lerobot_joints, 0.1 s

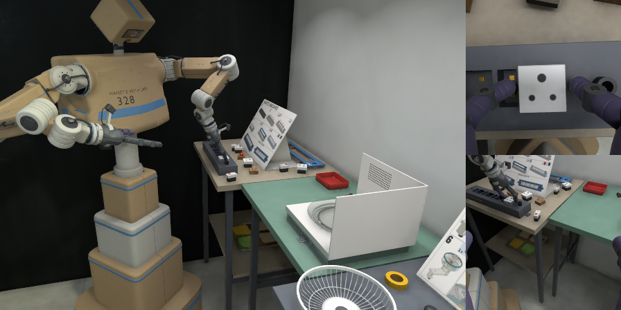R joints 18 69 -7 110 -55 41 147, 364 -250 1159, 20 94 -28, 97 -23 -6, 126, tips 0 -74 146, 0 74 147. L joints 98 19 -133 128 -74 -29 -26, 320 300 923, 27 29 -92, 71 -70 -1, 50, tips 0 33 145, 0 -34 147. Torso joints 593. Base. Camera 1088 -960 1454, -47 82 -34, 87 50 1
{"right_j1.pos": 17.6, "right_j2.pos": 69.4, "right_j3.pos": -6.6, "right_j4.pos": 110.4, "right_j5.pos": -54.6, "right_j6.pos": 40.6, "right_j7.pos": 147.2, "right_grip.pos": 100, "right_thumb_x.pos": 0.0, "right_thumb_y.pos": -74.4, "right_thumb_z.pos": 146.1, "right_index_x.pos": 0.0, "right_index_y.pos": 73.6, "right_index_z.pos": 146.7, "left_j1.pos": 98.2, "left_j2.pos": 19.0, "left_j3.pos": -133.2, "left_j4.pos": 128.0, "left_j5.pos": -74.4, "left_j6.pos": -28.7, "left_j7.pos": -25.6, "left_grip.pos": 39, "left_thumb_x.pos": 0.0, "left_thumb_y.pos": 32.6, "left_thumb_z.pos": 145.4, "left_index_x.pos": 0.0, "left_index_y.pos": -33.8, "left_index_z.pos": 146.7, "t1.pos": 593.5, "forward.pos": 0.0, "left.pos": 0.0, "turn_left.pos": 0.0}

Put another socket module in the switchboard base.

{"right_j1.pos": 17.7, "right_j2.pos": 69.4, "right_j3.pos": -6.6, "right_j4.pos": 110.4, "right_j5.pos": -54.6, "right_j6.pos": 40.6, "right_j7.pos": 147.2, "right_grip.pos": 100, "right_thumb_x.pos": 0.0, "right_thumb_y.pos": -74.4, "right_thumb_z.pos": 146.1, "right_index_x.pos": 0.0, "right_index_y.pos": 73.6, "right_index_z.pos": 146.8, "left_j1.pos": 98.2, "left_j2.pos": 19.0, "left_j3.pos": -133.2, "left_j4.pos": 128.0, "left_j5.pos": -74.3, "left_j6.pos": -28.8, "left_j7.pos": -25.6, "left_grip.pos": 47, "left_thumb_x.pos": 0.0, "left_thumb_y.pos": 38.3, "left_thumb_z.pos": 145.9, "left_index_x.pos": 0.0, "left_index_y.pos": -38.1, "left_index_z.pos": 146.7, "t1.pos": 593.5, "forward.pos": 0.0, "left.pos": 0.0, "turn_left.pos": 0.0}
